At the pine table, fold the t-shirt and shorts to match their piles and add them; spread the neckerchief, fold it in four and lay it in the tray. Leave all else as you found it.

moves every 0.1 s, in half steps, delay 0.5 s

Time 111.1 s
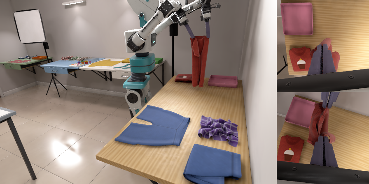C522 R607535606546588485467501406002e544482548 L633537597513599495466500406003e582492658

hold
hold
hold
hold
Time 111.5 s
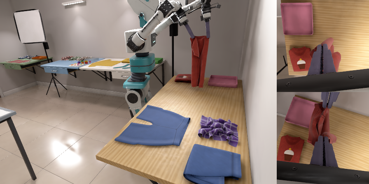C522 R607535606546588485467501406002e544482548 L633537597513599495466500406003e582492658

hold
hold
hold
hold
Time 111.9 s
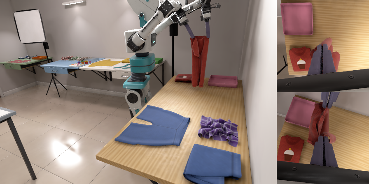C522 R607535606546588485467501406002e544482548 L633537597513599495466500406003e581492658

hold
hold
hold
R496498501 L502498500
